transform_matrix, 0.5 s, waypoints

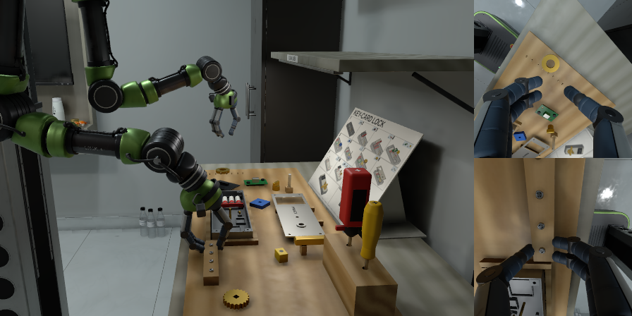R 408 -247 39, 3 0 -100, -99 -11 -3, 24, tips 0 -34 147, 12 8 142, -12 5 142. L 475 356 166, -1 0 -100, 82 57 -1, 31, tips 0 25 146, 12 -23 147, -12 -23 147. Base. Camera 437 -1057 465, 5 96 -27, 100 -6 0
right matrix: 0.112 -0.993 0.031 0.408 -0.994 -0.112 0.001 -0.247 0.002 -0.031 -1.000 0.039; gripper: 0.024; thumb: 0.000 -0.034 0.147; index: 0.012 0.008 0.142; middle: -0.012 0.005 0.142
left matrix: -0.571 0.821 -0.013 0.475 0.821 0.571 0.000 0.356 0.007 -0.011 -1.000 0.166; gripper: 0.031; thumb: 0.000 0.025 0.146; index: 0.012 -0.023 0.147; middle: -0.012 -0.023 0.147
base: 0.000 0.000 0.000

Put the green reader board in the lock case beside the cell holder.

right matrix: 0.125 -0.992 0.000 0.389 -0.992 -0.125 0.004 -0.245 -0.004 0.000 -1.000 0.036; gripper: 0.008; thumb: 0.000 0.015 0.123; index: 0.012 -0.007 0.135; middle: -0.012 -0.007 0.135
left matrix: -0.571 0.821 -0.010 0.472 0.821 0.571 -0.001 0.357 0.005 -0.009 -1.000 0.167; index: 0.012 -0.024 0.147
